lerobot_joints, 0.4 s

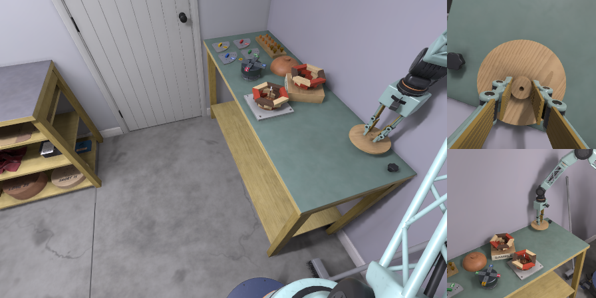R joints 29 50 95 0 35 -156, 762 -403 86, 0 0 -100, 80 61 0, 35. Torso joints 223. Base. Camera 55 217 795, 62 6 -78, 9 -100 0
{"j1.pos": 28.8, "j2.pos": 50.1, "j3.pos": 94.8, "j4.pos": 0.2, "j5.pos": 35.0, "j6.pos": -156.3, "grip.pos": 20, "t1.pos": 222.5, "forward.pos": 0.0, "left.pos": 0.0, "turn_left.pos": 0.0}

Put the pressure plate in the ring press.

{"j1.pos": 22.9, "j2.pos": 47.0, "j3.pos": 93.2, "j4.pos": -0.2, "j5.pos": 39.8, "j6.pos": -153.8, "grip.pos": 1, "t1.pos": 222.5, "forward.pos": -0.1, "left.pos": 0.1, "turn_left.pos": 0.0}
